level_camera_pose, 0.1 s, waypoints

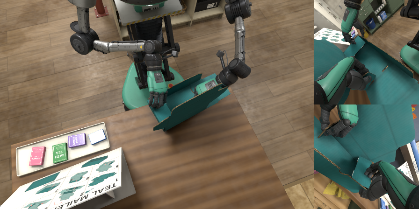R 0 723 308, -24 92 -31, 42 -19 -88, 44, tips 15 16 125, 21 76 125, 4 75 123, -12 71 122, -28 73 109. L 200 755 334, 0 100 -7, 95 2 30, 0, tips 19 -42 122, 20 -54 126, 4 -50 123, -12 -45 120, -26 -49 109. Base. Camera 1598, 1 93 37, 100 -1 0
R500681327476592469542481412044t500500500i500500500m500500500r500500500l500500500 L550689333500600493595502530000t500500500i500500500m500500500r500500500l500500500 B500500500

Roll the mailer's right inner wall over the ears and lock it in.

R500683327479593471542482411043t500501500m500501501 L550691333501600495595501531000t502471484i499523490m501505497r500502499l500501499
